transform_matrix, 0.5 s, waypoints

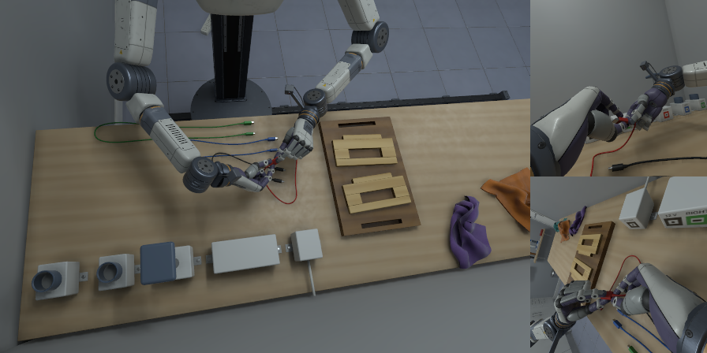R 559 41 108, -63 74 -24, 71 42 -57, 0, tips 15 40 124, 16 57 125, 6 44 68, -10 41 60, -21 40 54. L 543 69 121, 56 -68 -47, -64 0 -77, 1, tips 15 -36 124, 16 -59 125, 6 -45 63, -10 -43 56, -22 -41 51. Base. Camera 826 -111 907, -28 16 -95, 14 98 13
right matrix: 0.321 0.711 -0.625 0.559 0.523 0.418 0.743 0.041 0.790 -0.565 -0.238 0.108; gripper: 0.000; thumb: 0.015 0.040 0.124; index: 0.016 0.057 0.125; middle: 0.006 0.044 0.068; ring: -0.010 0.041 0.060; little: -0.021 0.040 0.054
left matrix: -0.524 -0.643 0.559 0.543 -0.730 0.001 -0.684 0.069 0.439 -0.766 -0.469 0.121; gripper: 0.001; thumb: 0.015 -0.036 0.124; index: 0.016 -0.059 0.125; middle: 0.006 -0.045 0.063; ring: -0.010 -0.043 0.056; little: -0.022 -0.041 0.051
base: 0.000 0.000 0.000

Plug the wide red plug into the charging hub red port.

right matrix: 0.409 0.808 -0.424 0.573 0.512 0.182 0.840 0.019 0.756 -0.561 -0.339 0.100; thumb: 0.015 0.046 0.122; index: 0.017 0.053 0.124
left matrix: -0.466 -0.701 0.539 0.541 -0.729 -0.040 -0.683 0.110 0.501 -0.712 -0.493 0.133; gripper: 0.012; thumb: 0.015 -0.028 0.124; index: 0.015 -0.066 0.125; middle: 0.006 -0.044 0.071; ring: -0.010 -0.041 0.063; little: -0.021 -0.039 0.055
